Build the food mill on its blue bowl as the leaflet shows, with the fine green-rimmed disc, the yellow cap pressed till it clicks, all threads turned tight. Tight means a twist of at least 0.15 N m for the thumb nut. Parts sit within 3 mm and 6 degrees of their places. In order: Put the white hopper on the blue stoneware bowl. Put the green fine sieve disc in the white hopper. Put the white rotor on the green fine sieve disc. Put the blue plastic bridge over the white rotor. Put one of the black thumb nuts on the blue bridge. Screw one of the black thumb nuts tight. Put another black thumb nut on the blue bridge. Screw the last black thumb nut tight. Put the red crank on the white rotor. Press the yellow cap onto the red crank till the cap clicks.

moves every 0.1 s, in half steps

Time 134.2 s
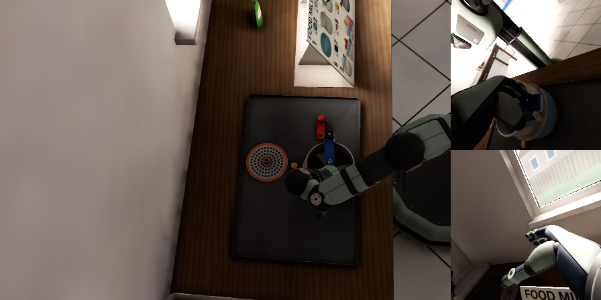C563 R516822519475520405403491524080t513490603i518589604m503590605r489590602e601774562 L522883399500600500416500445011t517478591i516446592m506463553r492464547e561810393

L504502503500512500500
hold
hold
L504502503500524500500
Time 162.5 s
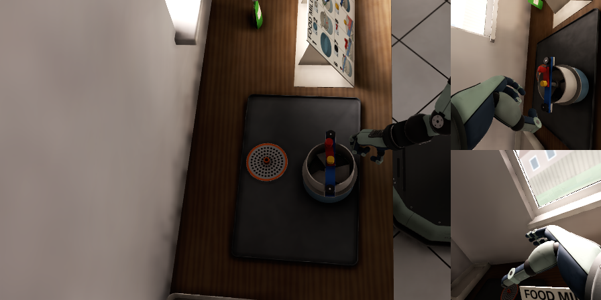C563 R516822519475520405403491524080t513490603i518589604m503590605r489590602e601774562 L543853410476592469580500440021t514484590i514437591m505464562r492466555e609758435

done
